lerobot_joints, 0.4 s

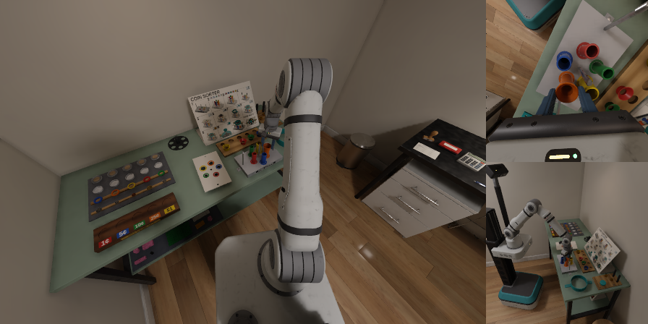R joints 9 39 98 0 43 21, 617 -85 114, 1 0 -100, 50 86 0, 43. Torso joints 522. Base. Camera -1 139 748, 63 -9 -77, -14 -99 0
{"j1.pos": 8.8, "j2.pos": 38.8, "j3.pos": 97.8, "j4.pos": 0.1, "j5.pos": 43.1, "j6.pos": 21.4, "grip.pos": 39, "t1.pos": 521.8, "forward.pos": 0.0, "left.pos": 0.0, "turn_left.pos": 0.0}

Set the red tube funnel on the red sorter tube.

{"j1.pos": 8.8, "j2.pos": 38.7, "j3.pos": 97.7, "j4.pos": 0.1, "j5.pos": 43.3, "j6.pos": 21.4, "grip.pos": 50, "t1.pos": 521.9, "forward.pos": 0.0, "left.pos": 0.0, "turn_left.pos": 0.0}
